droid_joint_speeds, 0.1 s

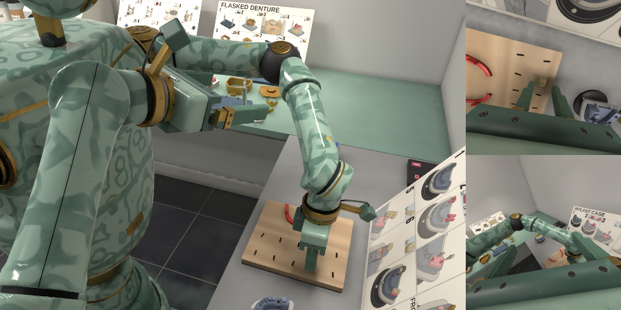R joints 84 38 -44 141 -132 74 24, 370 -2 1287, 43 85 -29, 88 -47 -7, 110. L joints 98 15 -112 79 119 -82 87, 521 68 916, 1 0 -100, 1 -100 0, 36. Torso joints 346. Base. Camera 548 -469 1533, -29 76 -58, 94 35 0

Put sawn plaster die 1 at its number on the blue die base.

[0.00, 0.00, 0.00, 0.00, 0.00, 0.00, 0.00, 0.00, -0.04, 0.01, -0.01, -0.02, -0.04, 0.02, -0.04, 0.67, 0.000, 0.000, 0.000, 0.00]
